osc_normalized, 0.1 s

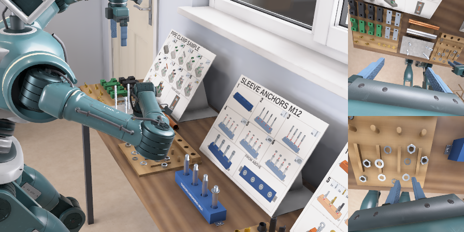R 366 -118 812, -1 -1 -100, 30 -95 1, 30. L 402 253 1089, 0 0 -100, 0 -100 0, 110. Base. Camera -84 -1330 1547, 38 82 -42, 92 -40 4

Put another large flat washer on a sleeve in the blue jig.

[0.000, 0.000, -0.010, 0.000, 0.000, 0.000, 0.45, 0.000, 0.000, 0.000, 0.000, 0.000, 0.000, -1.00, 0.000, 0.000, 0.000]
